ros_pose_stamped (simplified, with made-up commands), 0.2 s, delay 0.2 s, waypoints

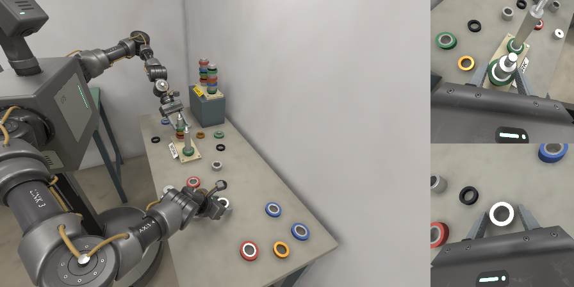R 597 -296 18, 62 34 -71, 48 -88 0, 65. L 490 143 107, 34 -62 -71, -88 -48 0, 57. Base. Camera 457 -729 667, 19 76 -62, 97 -23 1
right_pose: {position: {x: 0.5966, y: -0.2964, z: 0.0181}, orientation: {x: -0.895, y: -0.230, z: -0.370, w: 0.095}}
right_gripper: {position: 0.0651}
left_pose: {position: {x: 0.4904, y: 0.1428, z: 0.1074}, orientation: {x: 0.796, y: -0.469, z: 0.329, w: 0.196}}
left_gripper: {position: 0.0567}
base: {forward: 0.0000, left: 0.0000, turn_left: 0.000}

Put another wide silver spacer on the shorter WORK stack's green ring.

right_pose: {position: {x: 0.5965, y: -0.2966, z: 0.0177}, orientation: {x: -0.894, y: -0.231, z: -0.371, w: 0.096}}
right_gripper: {position: 0.0371}
left_pose: {position: {x: 0.4901, y: 0.1430, z: 0.0981}, orientation: {x: 0.796, y: -0.467, z: 0.331, w: 0.197}}
left_gripper: {position: 0.0707}
